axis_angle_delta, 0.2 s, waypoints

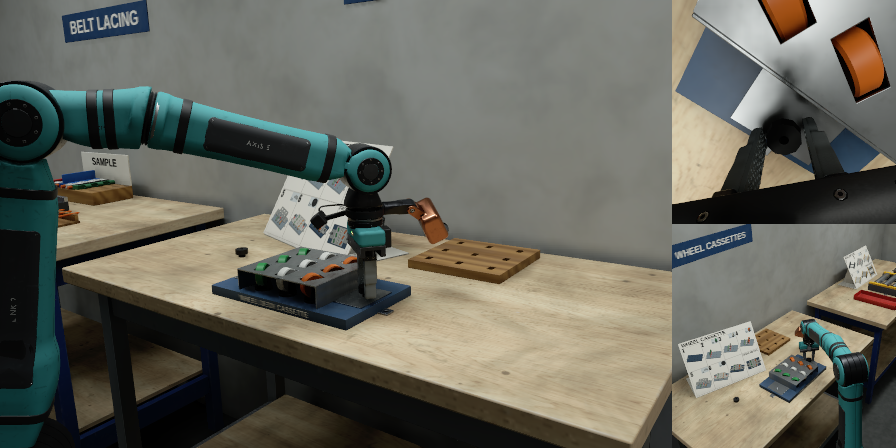R 660 -167 42, 0 0 -100, 32 95 0, 37. Camera 89 -1094 420, 47 85 -23, 87 -49 -4

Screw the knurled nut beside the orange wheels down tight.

position: 0.0 0.0 -0.1; rotation: 0.00 0.00 1.00 34.5
